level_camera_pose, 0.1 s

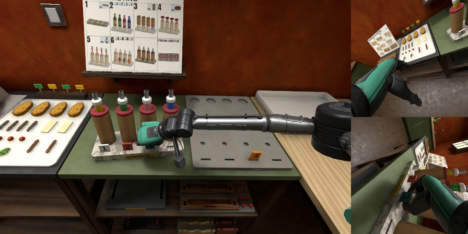R -78 476 439, -7 84 53, -99 -1 -11, 18, tips 16 24 124, 16 69 125, 7 45 63, -10 43 56, -22 42 51. L -486 294 137, 0 100 0, 37 0 -93, 96, tips 15 12 123, 21 -106 124, 4 -106 125, -13 -107 122, -28 -104 102. Base. Head -22 33. Camera 536, 2 62 78, 100 -4 0
R480619360493584553401499489018t500500500i500500500m500500500r500500500l500500500 L379574284500600500537500407096t500500500i500500500m500500500r500500500l500500500 B500500500 E500500

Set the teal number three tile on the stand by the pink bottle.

R480619360493584553401499489019t500499500r500499500l501500500 E501499
